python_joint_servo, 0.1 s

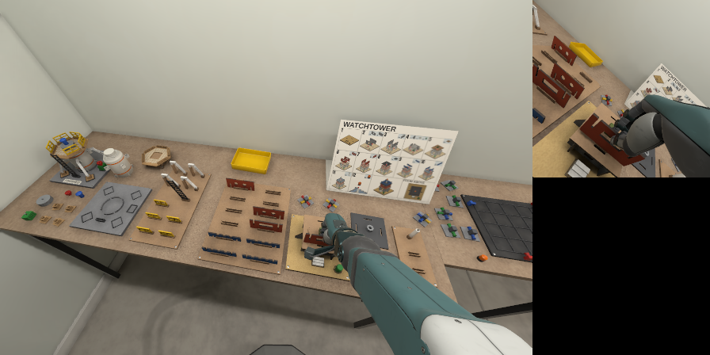R joints -82 16 123 1 2, 115 515 139, -2 6 -100, 17 98 6, 0, tips 15 41 123, 24 53 125, 6 53 125. Torso joints 643. Base. Head 91 50. Camera -61 250 732, -1 64 -77, 100 1 0
arm.servo_j([-1.433, 0.285, 2.141, 0.012, 0.043])
arm.gripper.move(0.000)
arm.move_thumb(0.015, 0.041, 0.123)
arm.move_index(0.024, 0.053, 0.125)
arm.move_middle(0.006, 0.053, 0.125)
torso.move(0.643)
base.move(0.000, 0.000, 0.000)
head.move(1.581, 0.874)

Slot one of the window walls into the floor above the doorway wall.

arm.servo_j([-1.430, 0.292, 2.144, 0.003, 0.041])
arm.move_thumb(0.022, 0.082, 0.097)
arm.move_index(0.017, 0.029, 0.112)
arm.move_middle(0.004, 0.031, 0.111)
base.move(0.000, 0.000, 0.001)
head.move(1.579, 0.874)
